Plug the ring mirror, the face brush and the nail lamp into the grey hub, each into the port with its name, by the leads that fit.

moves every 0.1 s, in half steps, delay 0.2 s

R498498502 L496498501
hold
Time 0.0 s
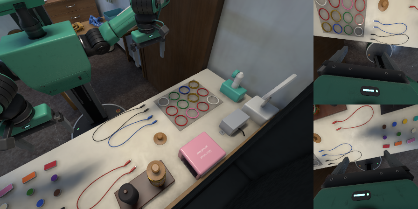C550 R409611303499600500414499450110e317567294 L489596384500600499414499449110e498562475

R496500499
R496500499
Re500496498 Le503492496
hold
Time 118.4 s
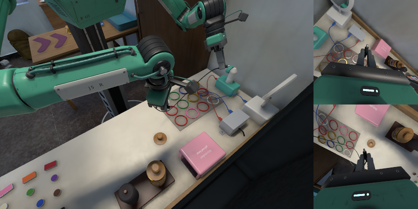C550 R501605328510599513468516406010e408547292 L562598369530582452449471419009e538592479

R509574493495522505500 L537582509527520506500
R507574493495522505500 L532586504525520508500
R507574491495522503500 L530584502525520510500
R509572493495522503500 L530584504525520510500
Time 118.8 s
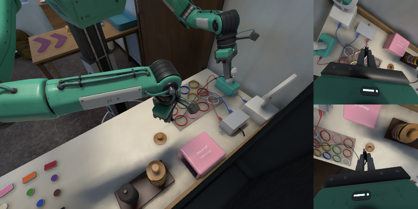C550 R505623326507600507450510414010e413553295 L574616372520591465436485425009e542588480

R509572493495522505500e527530524 L530582504527520510500
R509572493495522505500e531528525 L530584504527520510500
R507570493495522505500e529530526 L530582504525520510500
R507568493495522503500e526532530 L530580504525520510500
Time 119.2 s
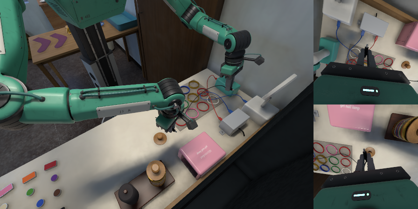C550 R507639324504600504436505423010e417560300 L580635373509598481426493433009e544586473

R507556495495518503500e524528528 L528566504521518507500
R503542496496514501500e521520521 L520550503516512504500
R502526500498508502500 L510532503510508501500
hold
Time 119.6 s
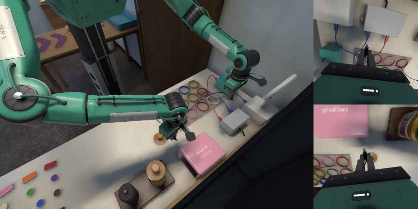C550 R509652322500600500426501433010e422566305 L587651373501600497418499443009e544583459

L499500504502500500500
hold
L498496500500500500500
R498498500 L498498500
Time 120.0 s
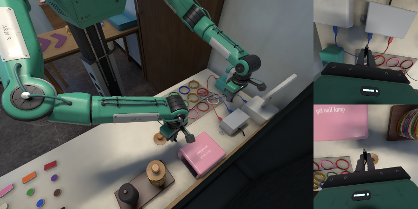C550 R510655322500600500424500435010e424567307 L588654374500600500417500445009e544582455

hold
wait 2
L496496501
hold
hold
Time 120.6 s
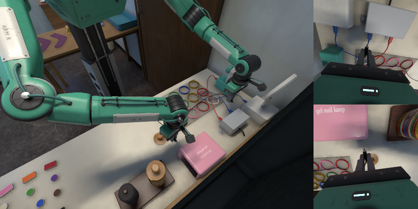C550 R510655322500600500424500435010e424567307 L588654373500600500417500445009e544582455

L498498502
hold
L496500499
L484512486
L472526470
L461536458502500500500
L460540456502500502500
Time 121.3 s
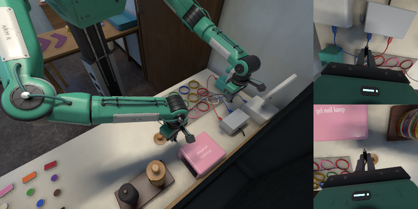C550 R510655322500600500424500435010e424567307 L587655372500600500417500445009e543582454

L470538468
L484534484500500500500
L497524495
L500514498
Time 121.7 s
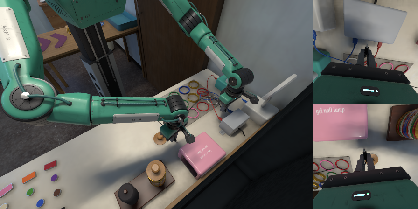C550 R510655322500600500424500435010e424567307 L580662364499600501417499445009e538583443

L502504500
hold
hold
hold
